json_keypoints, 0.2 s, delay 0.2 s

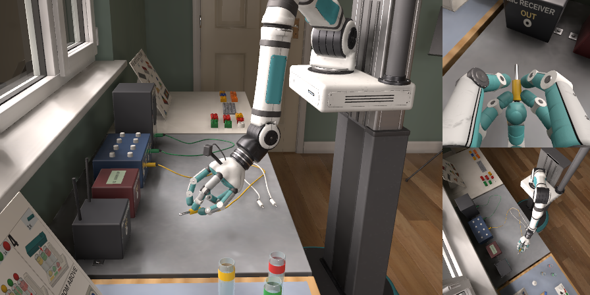R 523 367 810, 70 28 -66, -28 -74 -62, 24, tips 0 -26 147, 23 -8 147, 9 10 145, 12 -17 93, -12 -3 145. Base. Camera 625 1409 1357, -14 -93 -35, -99 14 1
{"arm": {"points": [438.4, 334.1, 888.4, 529.0, 383.8, 823.4, 516.5, 351.1, 796.1], "thumb": [0.0, -26.4, 146.7], "index": [23.0, -7.5, 146.7], "middle": [9.1, 9.7, 145.5], "ring": [12.2, -16.8, 93.0], "little": [-11.8, -3.1, 144.7]}, "base": [0.0, 0.0, 0.000]}

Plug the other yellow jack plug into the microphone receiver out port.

{"arm": {"points": [496.6, 402.5, 879.4, 594.6, 413.9, 809.6, 579.7, 396.4, 791.9], "index": [22.9, -7.5, 146.8], "middle": [-1.4, 2.0, 138.4], "ring": [12.1, -16.8, 93.0], "little": [-1.9, 1.6, 138.1]}, "base": [0.1, 0.0, 0.000]}
